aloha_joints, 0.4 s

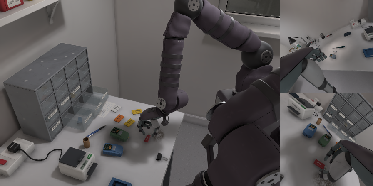R joints -3 49 0 122 57 -45 -32, 492 -201 781, 0 0 -100, 86 -52 0, 16, tips 15 19 140, 15 65 141, 7 35 80, -9 32 70, -22 32 63. L joints -33 13 -44 110 -7 21 -9, 581 356 1092, 0 0 -100, -100 0 0, 114, tips 15 24 137, 21 -109 141, 4 -109 141, -13 -110 136, -28 -111 118. Torso joints 579. Camera 682 563 1605, -15 -79 -60, -98 19 0
[-0.571, 0.223, -0.769, 1.924, -0.115, 0.360, -0.155, 1.00, 0.015, 0.024, 0.137, 0.021, -0.109, 0.141, 0.004, -0.109, 0.141, -0.013, -0.110, 0.136, -0.028, -0.111, 0.118, -0.049, 0.864, 0.007, 2.129, 0.998, -0.790, -0.560, 0.14, 0.015, 0.019, 0.140, 0.015, 0.065, 0.141, 0.007, 0.035, 0.080, -0.009, 0.032, 0.070, -0.022, 0.032, 0.063, 0.579]

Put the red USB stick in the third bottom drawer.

[-0.571, 0.223, -0.769, 1.924, -0.116, 0.360, -0.154, 1.00, 0.015, 0.024, 0.137, 0.021, -0.109, 0.141, 0.004, -0.109, 0.141, -0.013, -0.110, 0.136, -0.028, -0.111, 0.118, -0.035, 0.913, 0.007, 2.108, 0.967, -0.806, -0.525, 0.14, 0.015, 0.018, 0.140, 0.015, 0.065, 0.141, 0.006, 0.035, 0.080, -0.009, 0.032, 0.070, -0.022, 0.032, 0.062, 0.579]
